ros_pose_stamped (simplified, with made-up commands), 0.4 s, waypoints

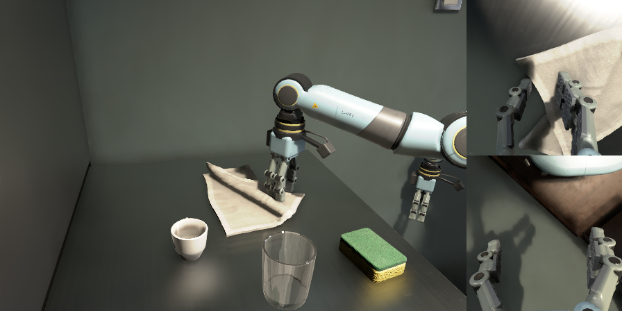R 288 -177 658, 0 0 -100, 0 100 0, 104. L 560 390 922, 2 2 -100, 22 97 2, 36. Camera 286 1052 1322, 48 -78 -40, -85 -53 2
right_pose: {position: {x: 0.2877, y: -0.1768, z: 0.6584}, orientation: {x: 0.000, y: 1.000, z: 0.000, w: 0.000}}
right_gripper: {position: 0.1040}
left_pose: {position: {x: 0.5599, y: 0.3898, z: 0.9220}, orientation: {x: 0.112, y: 0.994, z: 0.009, w: 0.008}}
left_gripper: {position: 0.0363}

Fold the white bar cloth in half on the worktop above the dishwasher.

right_pose: {position: {x: 0.2882, y: -0.1766, z: 0.6583}, orientation: {x: 0.000, y: 1.000, z: 0.000, w: 0.000}}
left_pose: {position: {x: 0.5603, y: 0.3898, z: 0.9226}, orientation: {x: 0.112, y: 0.994, z: 0.005, w: 0.005}}
left_gripper: {position: 0.0362}
